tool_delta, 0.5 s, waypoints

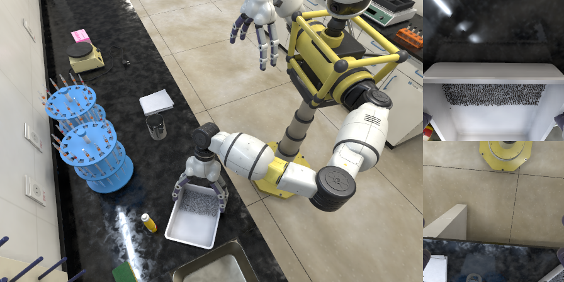R 191 632 962, 0 100 0, 51 0 -86, 202, tips 29 -117 235, 29 116 235, -29 116 235, -29 -116 235. L -46 1039 411, -9 91 -41, 97 0 -23, 200, tips 29 113 235, 29 -112 235, -29 -109 235, -29 110 235. Camera 1079, 0 82 58, 100 -1 0

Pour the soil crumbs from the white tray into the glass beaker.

R500500500 L500488445501505495484t500479506i500529508m500535507r500466507
